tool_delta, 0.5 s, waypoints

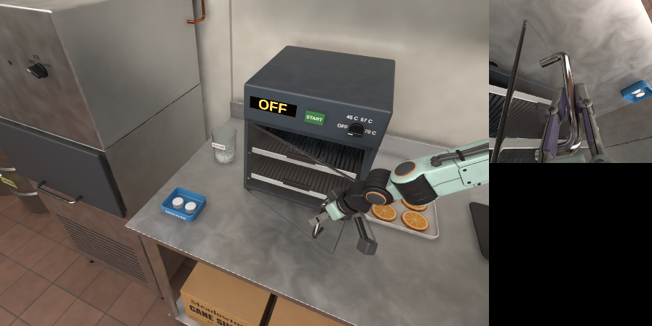R 174 489 403, -25 88 40, -84 0 -54, 12. Camera 642, 1 63 78, 100 -1 0

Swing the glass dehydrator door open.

R491593505509500516488
